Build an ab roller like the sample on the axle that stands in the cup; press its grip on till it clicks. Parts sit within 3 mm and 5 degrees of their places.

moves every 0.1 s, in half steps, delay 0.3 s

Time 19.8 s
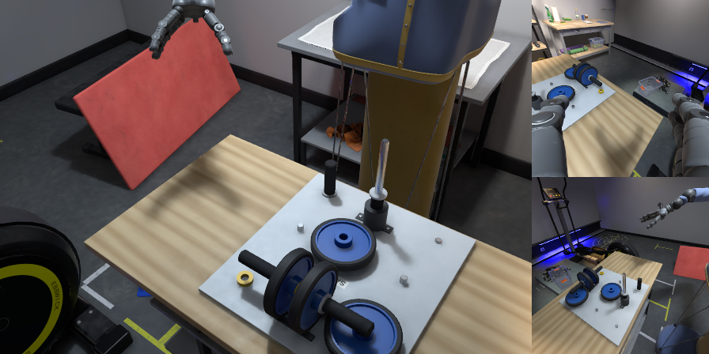C541 R446636535499546411400495499152t500408677i515590678m485590678e433593718

R503496500
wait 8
R505500497t500501500i500499500m500499500
R511512481500500494500t500509500i500491500m500491500
R517528459499502486500t500512500i500488500m500488500
R526546436500502479500t500511500i500489500m500489500
R535556422500502476500t500509499i500490499m500490499
R548558417501500477500t500507500i500489500m500489500
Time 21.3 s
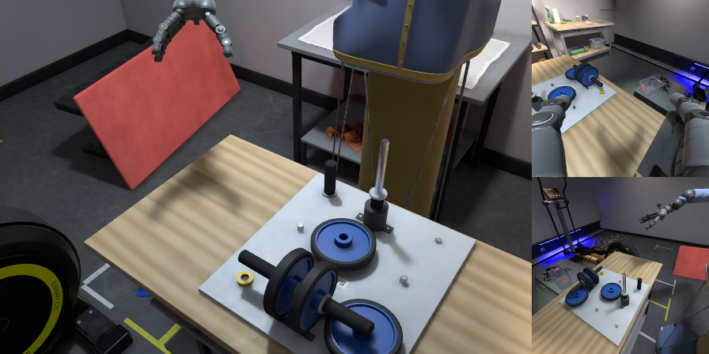C541 R448639531501546411400500499143t500416677i515582679m485582679e429598714

R556552419503500479500t500506500i500489500m500489500
R564546423504498480500t500506500i500489500m500489500
R568544424506496484500t500507500i500489500m500489500
R570544425506496487500t500507500i500489500m500489500e476574393
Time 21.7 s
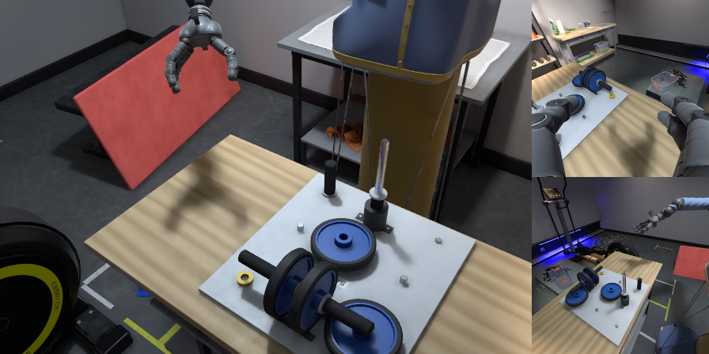C541 R456651514508546412401517499120t500426677i515569678m485569678e418617694

R575544428508496488500t500508500i500489500m500489500
R578542430509496492500t500508500i500488500m500488500
R581542433511494494500t500509499i500488496m500488496
R583540437511494496500t500509500i500488491m500488491
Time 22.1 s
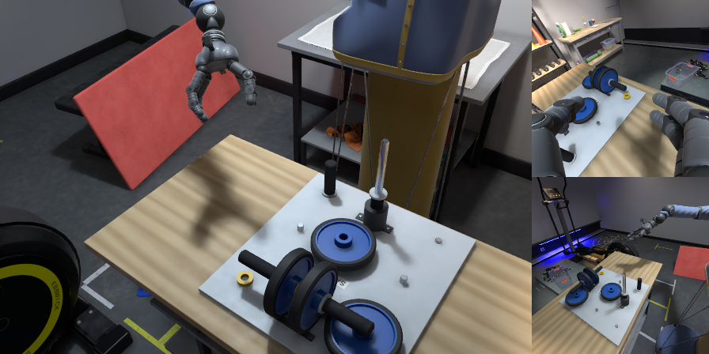C541 R470661498516548414404528498099t500435677i515556678m485556678e412635670

R585542441511494499500t500509500i500488485m500488485
R586544442513494500500t500509500i500494491m500494491
R587546445513494503500t500511493i500496492m500496492
R588548447513494506500t500512489i500498495m500498495
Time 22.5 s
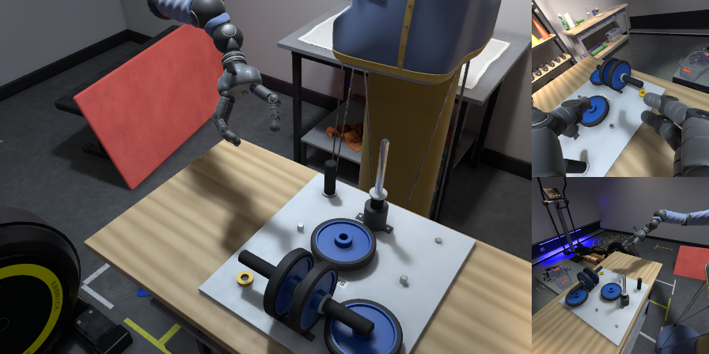C541 R489672483522555419405531495069t500446677i515538667m485538667e411648643

R587552451513494509500t500512485e522522376
R583558453517494514500t500510492i500497498m500497498
R579562454517494520500t500512499i500491496m500491496
R573570455515496526500t500498502i500500499m500500499
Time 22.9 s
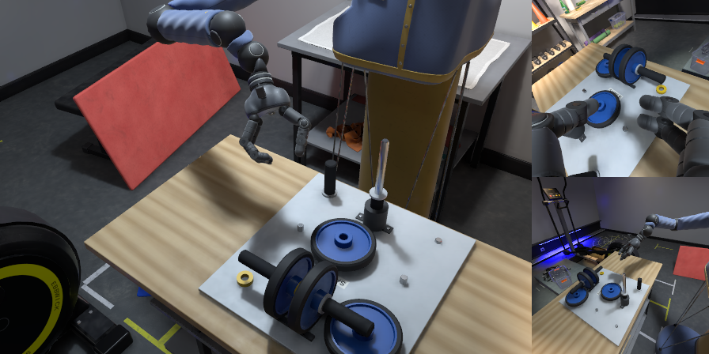C541 R505682473523562425404529494052t500460666i515535661m485535661e415655616

R563574454515496531500t500498495i500502500m500502500
R549576452511498536500t500496494
R537570450507500538500
R532560454505500534500e544472393
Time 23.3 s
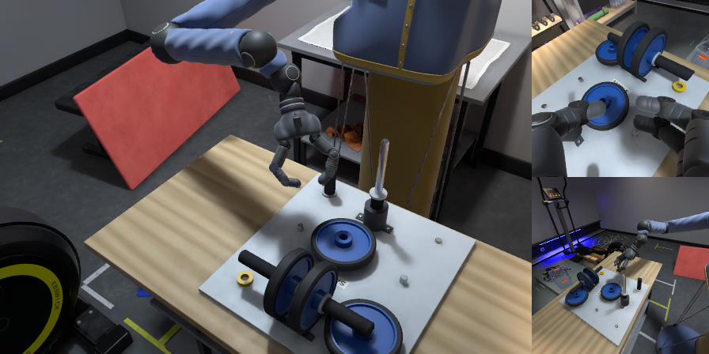C541 R520699462513574434401510492046t500465661i515533659m485533659e424658587

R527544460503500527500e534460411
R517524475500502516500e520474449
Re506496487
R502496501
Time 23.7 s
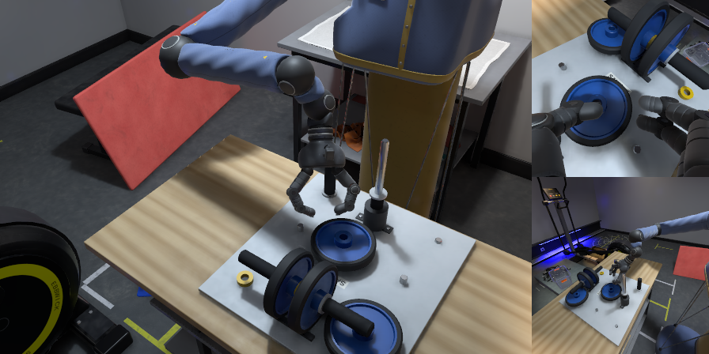C541 R526712453497577436401489492047t500464658i515534660m485534660e434654564

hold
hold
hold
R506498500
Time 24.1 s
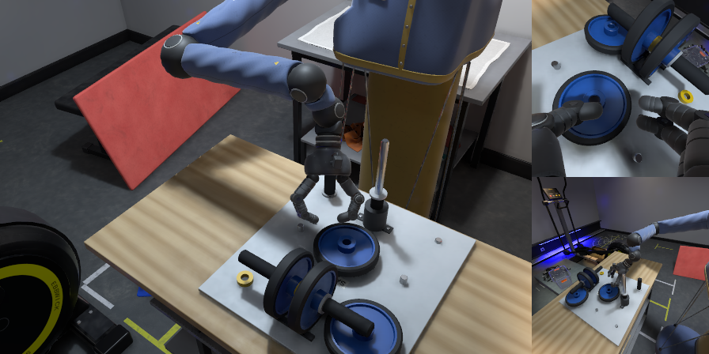C541 R525712453496576436401488492047t500464658i515534660m485534660e435653562

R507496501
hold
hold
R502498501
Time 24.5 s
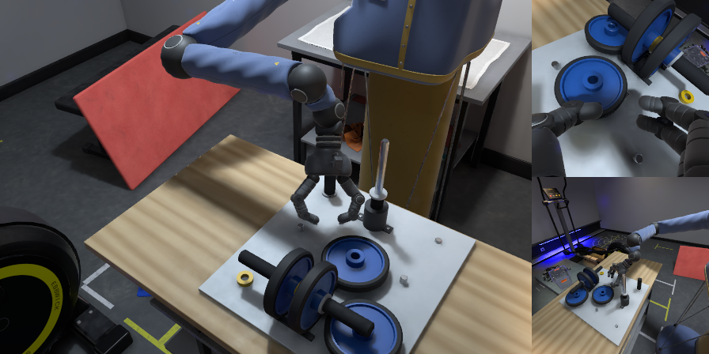C541 R526712452496576436401488492047t500464658i515534660m485534660e435653561

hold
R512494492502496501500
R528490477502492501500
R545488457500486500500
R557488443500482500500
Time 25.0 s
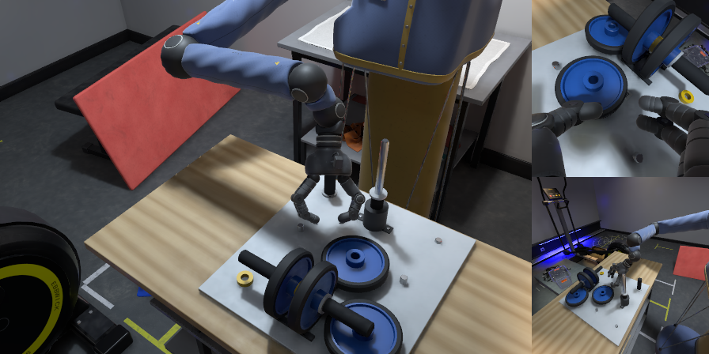C541 R526712452496577436401488492047t500464658i515534660m485534660e435653561

R560494443500480500500
R550504451497484500500
R533510468497488500500
R517506486
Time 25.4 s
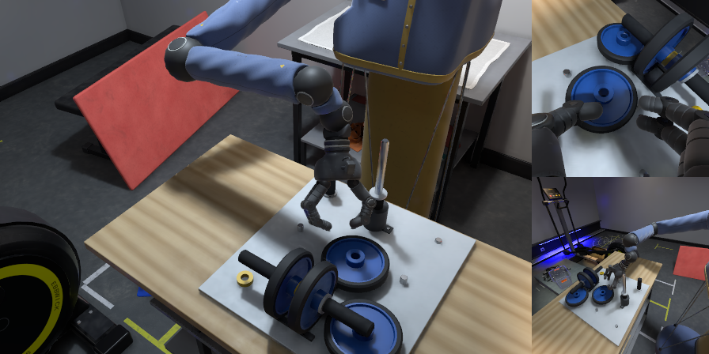C541 R535710443502577436402488482047t500464658i515534660m485534660e441652553

hold
hold
hold
hold
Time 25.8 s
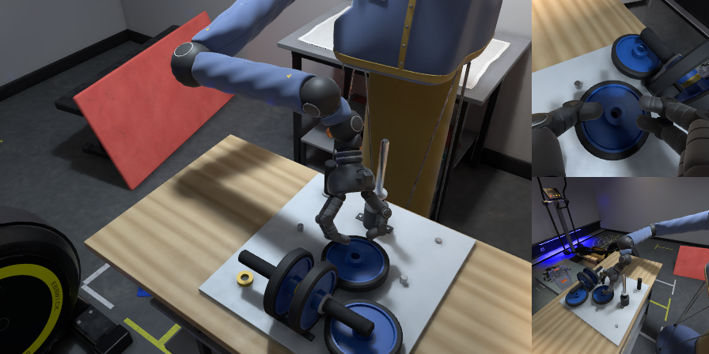C541 R541712437507577436404487475047t500464658i515534660m485534660e443654551

R505516494
R505536488
R506546487
R503542487
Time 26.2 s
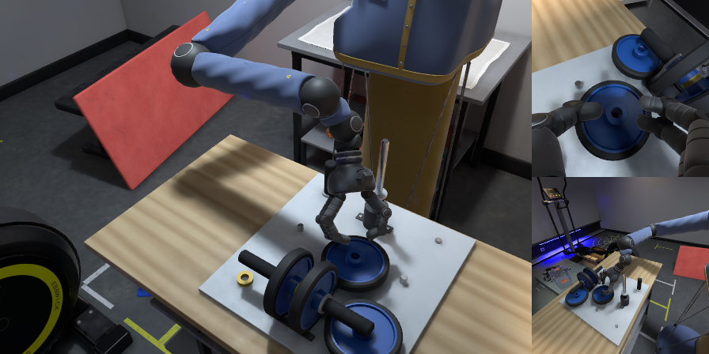C541 R541712437507576436404487475047t500464658i515534660m485534660e443655551

R505534491500500500500
R504528495e500504503
R504514498e497496500
Re496496502
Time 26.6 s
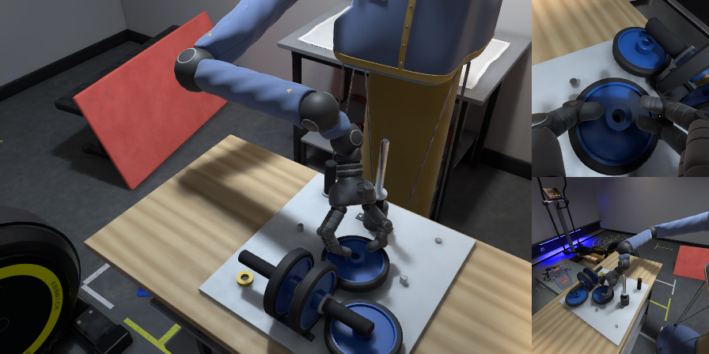C541 R542721434507577436404487475047t500464658i515534660m485534660e445660552

hold
R503498500
Rt500503500i500496500m500496500
Rt500510500i500495500m500495500
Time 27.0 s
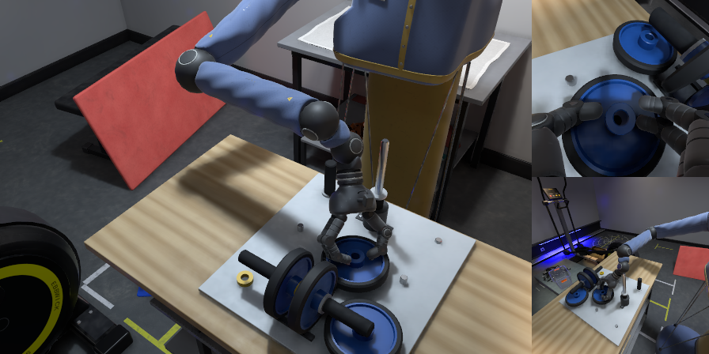C541 R542724433507577436404487475047t500464658i515534660m485534660e445659552

hold
Rt500506500i500495500m500501500
Rt500498500i500495500m500501500
R502498501i500499501
Rt500502498i500499499m500495499
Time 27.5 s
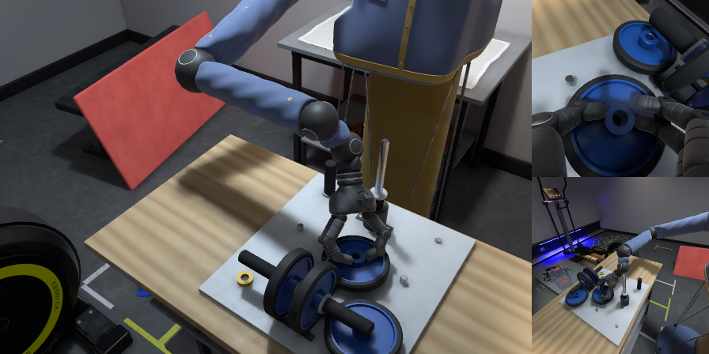C541 R542724433507577436404487475036t500471659i515530660m485531660e445659552

Rt500509496i500495497m500491497
R504494501t500513495i500492496m500488496
R504474501
R503448503i500495499m500488496
R503424508500504500500t500511495m500487496
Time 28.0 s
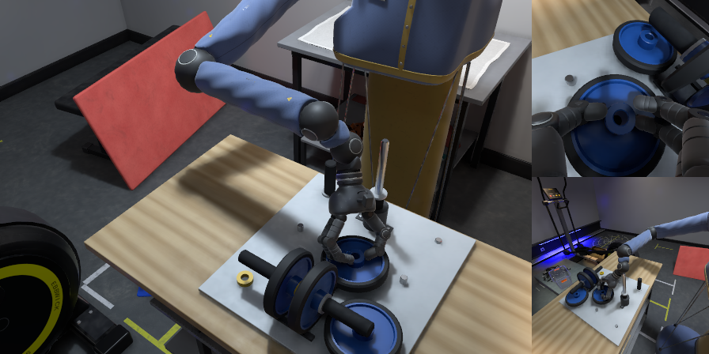C541 R542724433507577436404487475033t500472658i515524658m485531660e445659552

R504408514500506500500i500498500m500486496
R507396519500510500500t500511495i500498500
R506386521502512501500
R507382522502514501500t500510496i500500501m500487496
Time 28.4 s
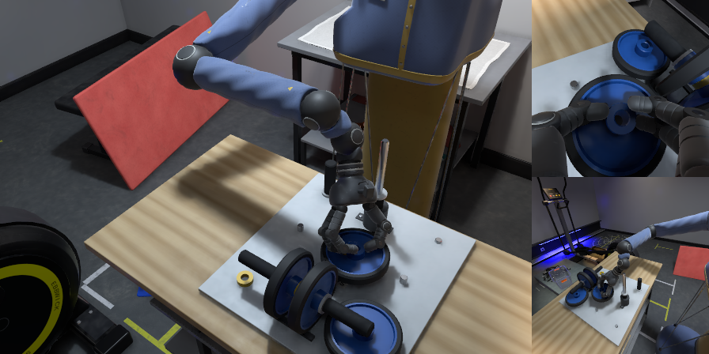C541 R542713434506576436404488477029t500474658i515518656m485531660e444652549

R507382522502514501500t500508496i500501501m500488496
R506396521502514501500t500507497i500503502m500489497
R506406518502512501500t500505497i500503501m500490497e514394465
R506414518502512501500t500504498i500504502m500491498e508366472
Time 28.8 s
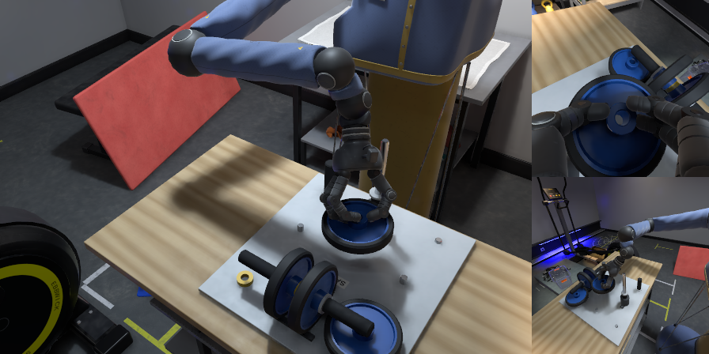C541 R542691439501576435402488484028t500474659i515517657m485532661e445635540

R509414523502512501500t500503498i500503501e508340478
R513416527502512501500t500504498e516338485
R521420537502510501500m500490497e521346491
R531432550503510500500t500506498i500499500e531350495
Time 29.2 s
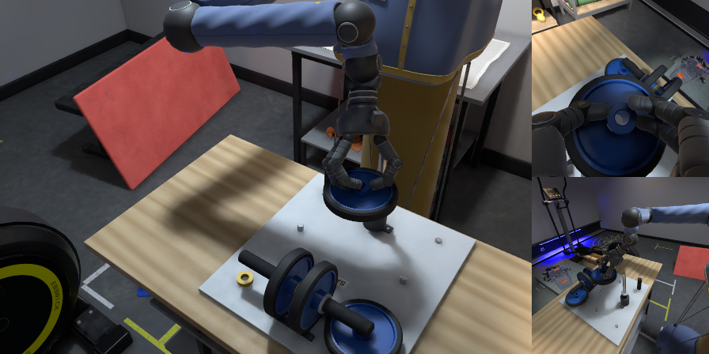C541 R542673443495576435401488493030t500474659i515521659m485532661e447608534

R540440561503512500500t500507497i500498499m500490496e549348492
R554458575502512501500e570350486
R563474586502512501500m500489496e590352485
R561490579503510500500e594362491
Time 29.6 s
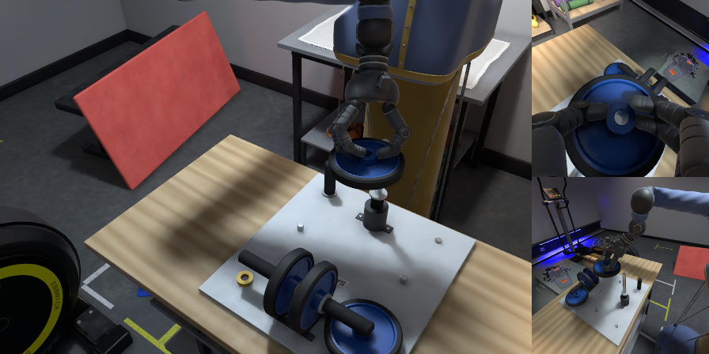C541 R547658451491576436401488500031t500473659i515521659m485531661e455575532

R549498563503508500500m500490496e585382499
R527498536e554430504
R511498515
hold
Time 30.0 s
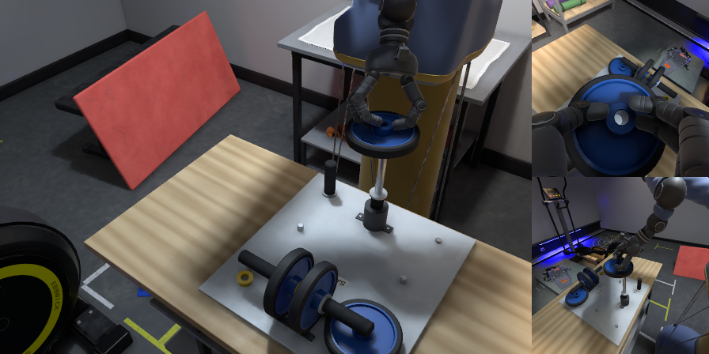C541 R557654467485576437401488508030t500473659i515520658m485531661e474546529

hold
R503508500503500500500e500500500
R504518501504500501500e506494500
R506522502504500501500e508492499
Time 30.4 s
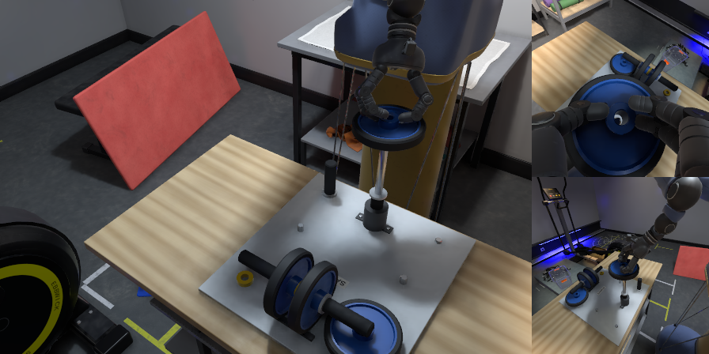C541 R559654470485576437401488509030t500473659i515520658m485531661e477543530

R504526501e510492501
R502534501e517488499
R502546501e528484495
R504558501e543478490
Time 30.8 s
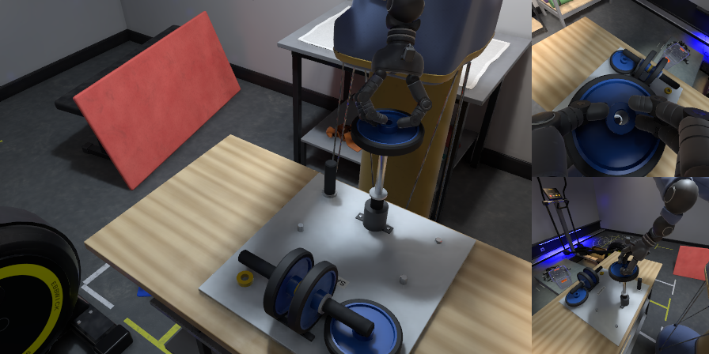C541 R560658471484578439401487509030t500473659i515520658m485531661e480540529

R504566501e538498480
R504570501e520530470
R502572501e506554466
R500572500e503560466
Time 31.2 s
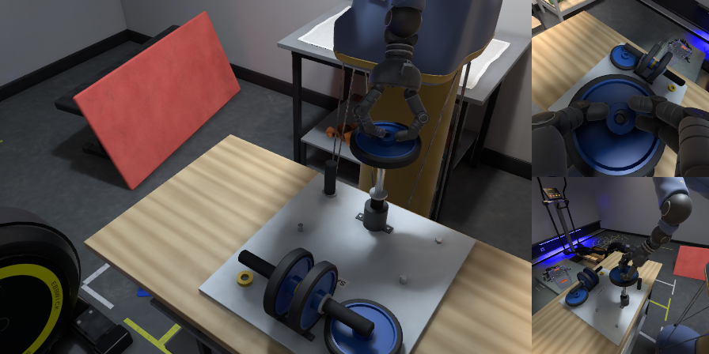C541 R559669470484578439401487509030t500473659i515520658m485531661e489536526

R502572501e503562466
R503566503e502558470
R505558504
R506542502
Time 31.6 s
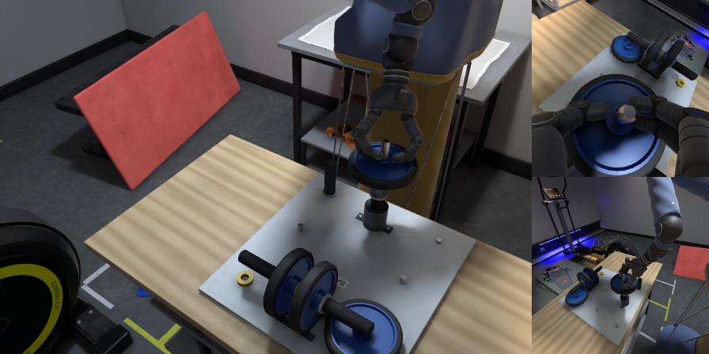C541 R559685470484578439401487509030t500473659i515520658m485531661e492547519

R504528501
R502512501
hold
Rm500489497
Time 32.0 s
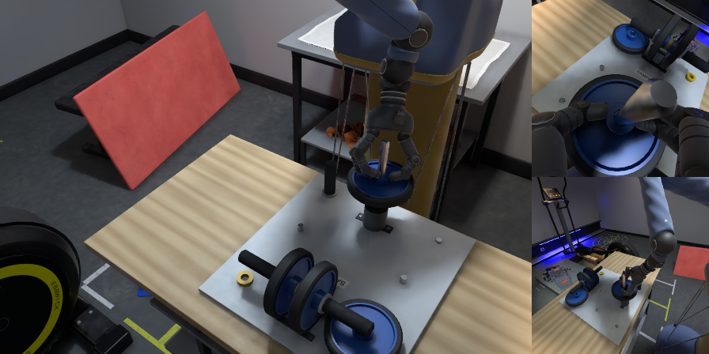C541 R559696470484578439401488509030t500473659i515520658m485531661e493556514

Rt500507497m500489496
R503500500t500506498m500491498
Rt500502499m500497499
Rt500499500i500501500m500501500
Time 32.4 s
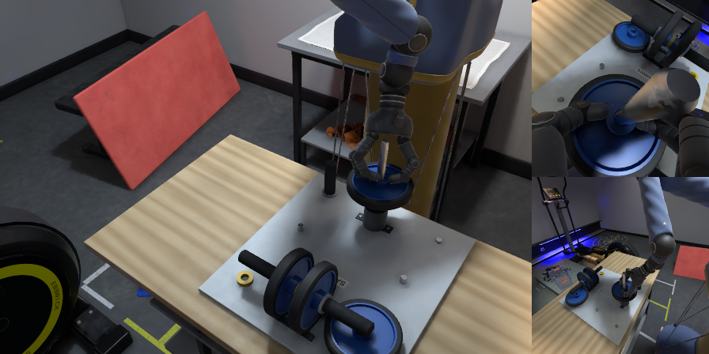C541 R559697471484578440401488509030t500473659i515520658m485531661e493556514

Rt500498500i500502500m500502500
Rt500496500i500504500m500503500
Rt500495500i500505500m500504502
Rt500492500i500511501m500506506
Rt500494500i500510502m500503503
Rt500497500i500508502m500498498
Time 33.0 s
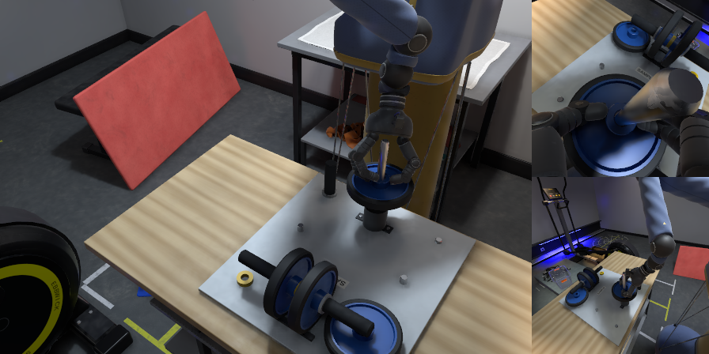C541 R559698470484578440401488509037t500469659i515523658m485535661e493556514

Rm500496495
R503496500i500502500
R503476500
R503456497i500501500
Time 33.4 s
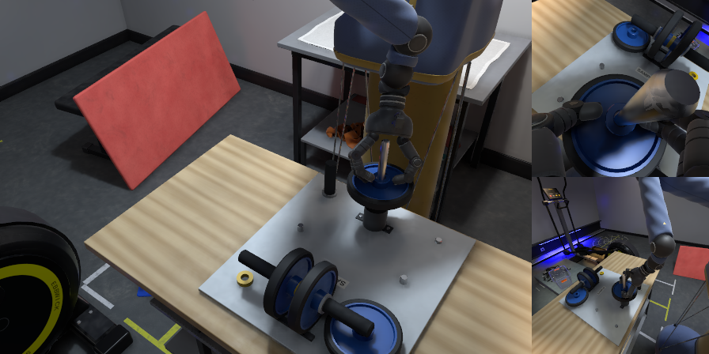C541 R559697471484578440401488509048t500464659i515533660m485535662e493556514

R500446484
R496448465
R484446442499498502500e461474533
R470444427499498502500
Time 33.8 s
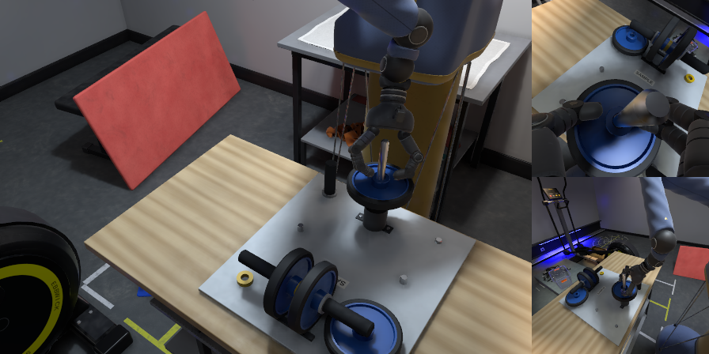C541 R559690469484578439401488509047t500464659i515534660m485534660e491551517

R452450424499498502500
R434466430499498502500
R419490444497498503500
R409512459497498503500e419526539
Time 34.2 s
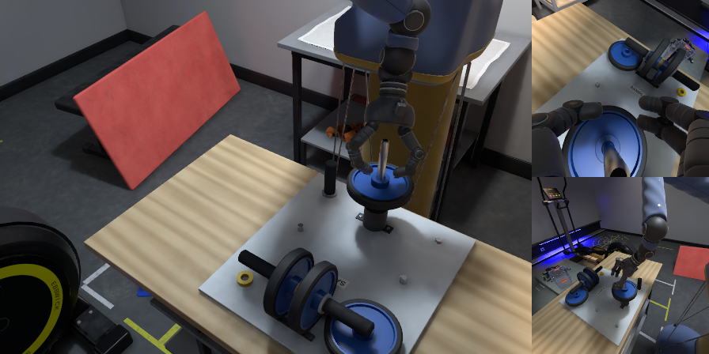C541 R553680455484578439401486508048t500464659i515534660m485534660e482546525

R407530473
R408540484499496502500
R410550494497496503500
R411554500
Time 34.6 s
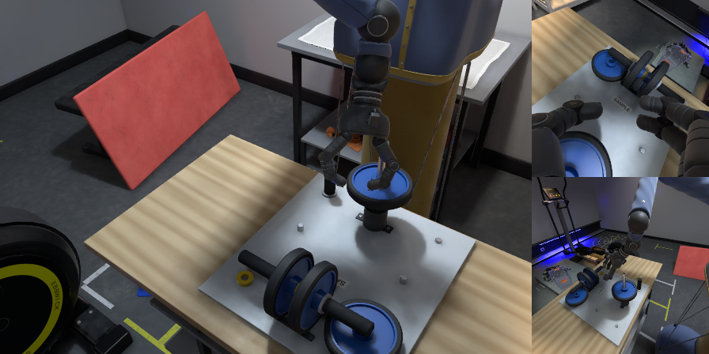C541 R534682445484577438401485507048t500464659i515534660m485534660e467551532

R412558504
R415560506499498502500e428554547
R417562508497496503500e433556548
R420562507e423580555
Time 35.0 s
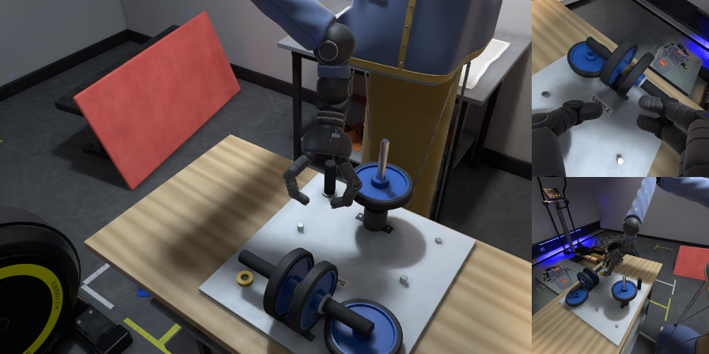C541 R515693445484576437401484506048t500464659i515534660m485534660e451562541

R418562506499498502500e416596567
R415564506499498502500
R416562502497498503500
R420558497
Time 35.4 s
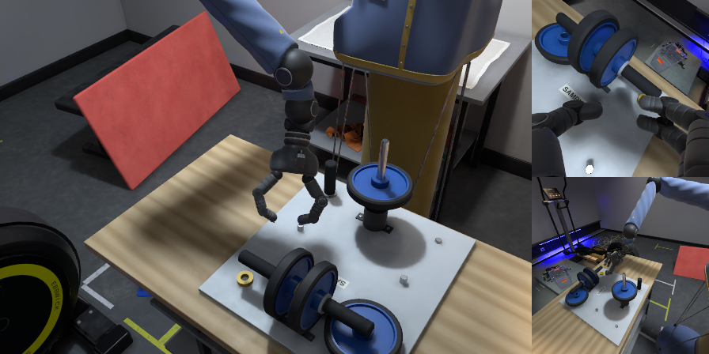C541 R497707446484576437402482504048t500464659i515534660m485534660e436576552

R431550491499498502500
R447536488
R471518494
R493504499
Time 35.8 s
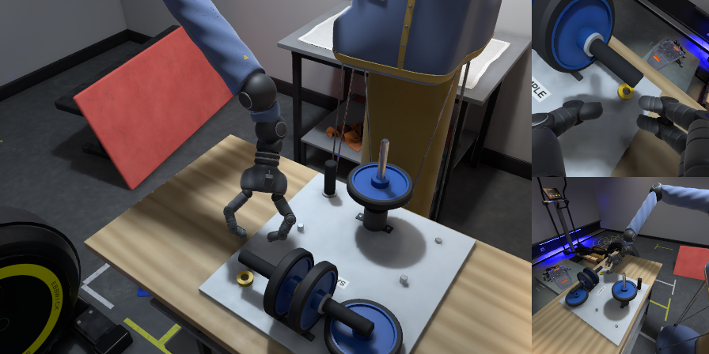C541 R480720445484575436402481503048t500464659i515534660m485534660e428587561

hold
hold
hold
R503496500
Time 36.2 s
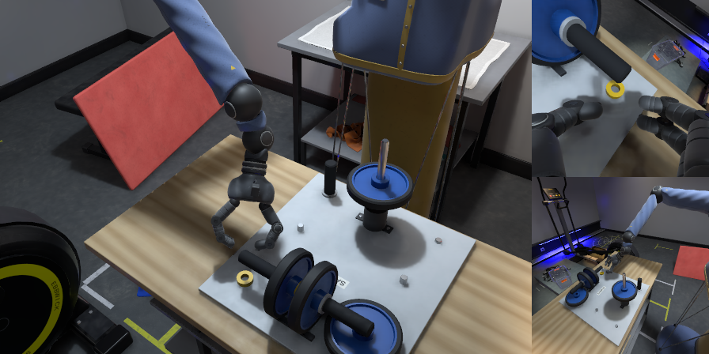C541 R476722444484575435402481502048t500464659i515534660m485534660e426589562

hold
R503494500
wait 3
R503512481
R501524462
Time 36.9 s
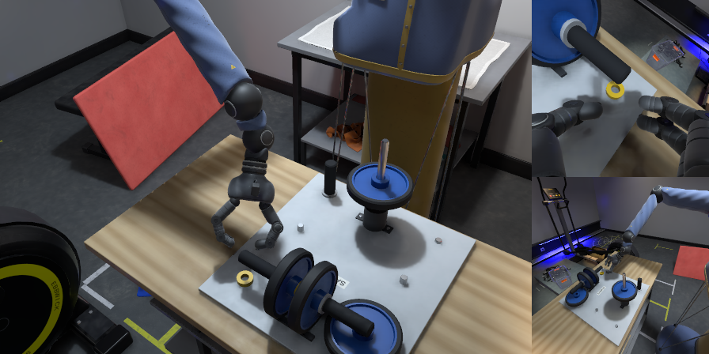C541 R476722444484575435402481503048t500464659i515534660m485534660e426589562

R503532450
R503530450
R504530456
R502524464
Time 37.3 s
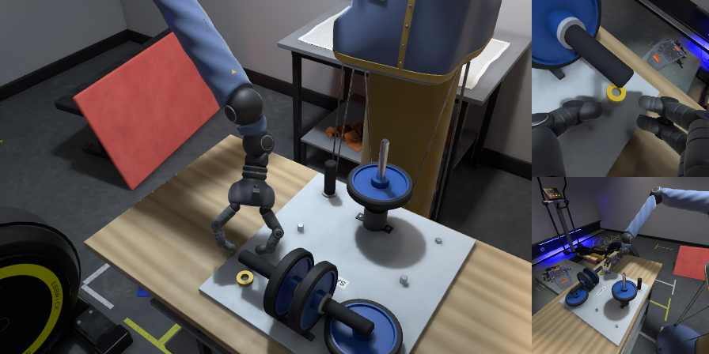C541 R476725439484575435402481503048t500464659i515534660m485534660e429592557

R501520472
R501514477
R503508487
hold
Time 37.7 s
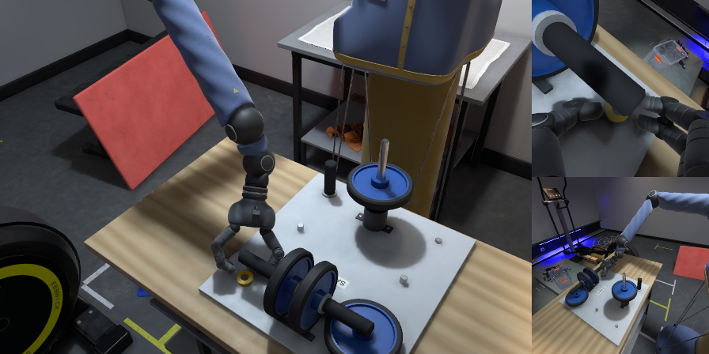C541 R476732430484575436402481503048t500464659i515534660m485534660e432598552

hold
Rt500499500
Rt500503500i500496500m500496500
Rt500511500i500488500m500488500
Ri500488500m500488500
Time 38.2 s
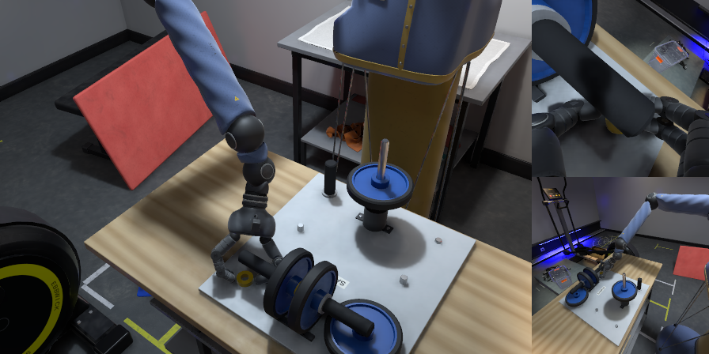C541 R476734428484575435402481503047t500465658i515534660m485534660e433599550

Rt500505500i500495500m500495500
Rt500497500
Rt500499499i500501500m500498499
Rt500502498i500498499m500496498
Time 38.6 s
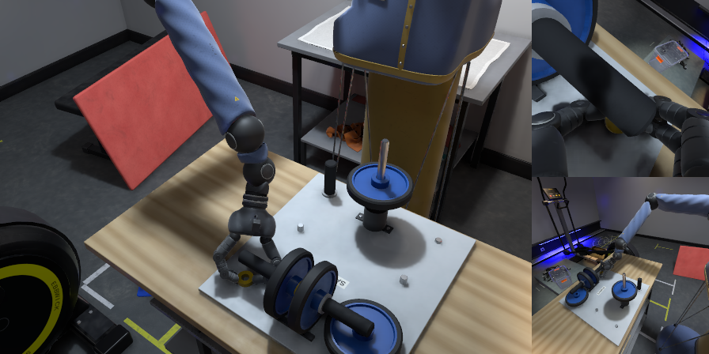C541 R476734428484575435402481503030t500472659i515524660m485526661e433599550

R503498500
R503496503t500501499i500499499m500499499
R504486517t500502500i500499500m500498500
R504476535e486484520
R506460555m500497500e477470536
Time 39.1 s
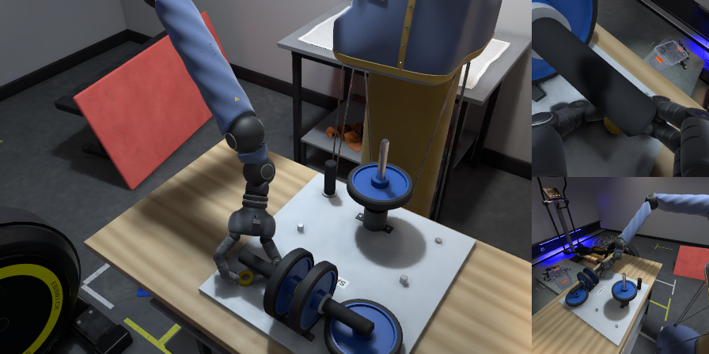C541 R476734428484575435402481503030t500472658i515523659m485526660e433599550

R511446567500498500500i500499500e473460543
R522432572500490500500t500502500m500496499e470452553
R532422573500484500500t500503499e468442565
R545418568500480500500i500498500
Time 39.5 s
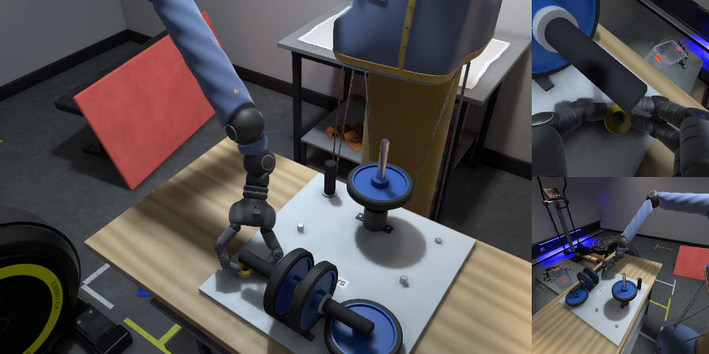C541 R477727438484574435402481502030t500472658i515523659m485526661e429592557

R556416561500478500500t500504498m500495498
R565418550500478500500i500498499
R573416544500480500500t500505498m500494498
R581418538503480500500e504442520
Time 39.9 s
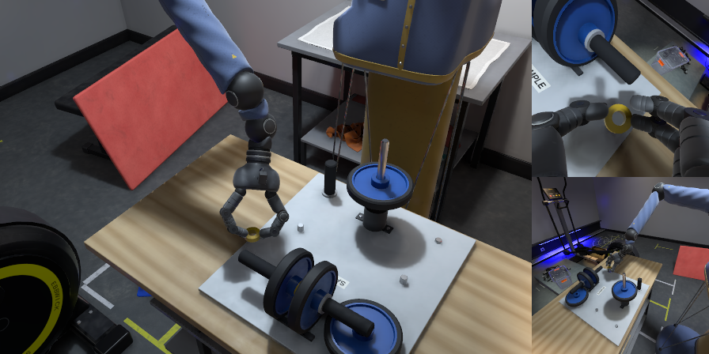C541 R484713451491574433402481491029t500472658i515521659m485526661e424580569

R582420534503478500500i500498500m500493498e510442513
R586422529500478500500e513444509
R588424526500478500500
R591426523501478498500t500504499i500501500m500494498
